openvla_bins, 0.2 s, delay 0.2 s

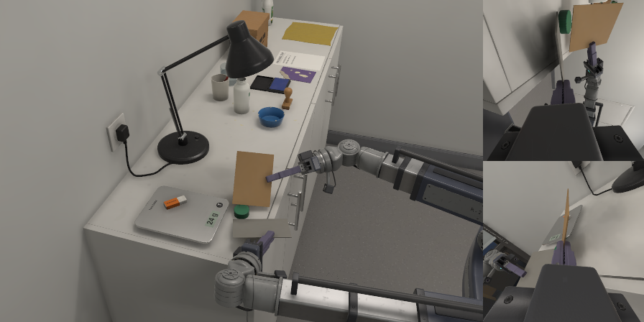R 80 49 1243, -95 30 -11, -9 9 99, 1. L 71 191 1115, 40 -29 87, 0 -95 -32, 1. Camera 1725, 0 -79 -62

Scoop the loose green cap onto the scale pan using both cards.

129 127 130 128 128 128 0 128 128 128 128 128 128 1
